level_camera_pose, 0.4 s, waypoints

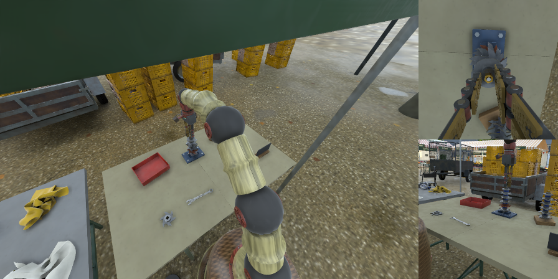R -119 643 673, 0 100 1, -62 -1 79, 22. Base. Camera 856, 0 71 70, 100 0 0
R470661418500600501438499579022 B500500500

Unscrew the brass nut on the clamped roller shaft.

R470661418499600500520500598022
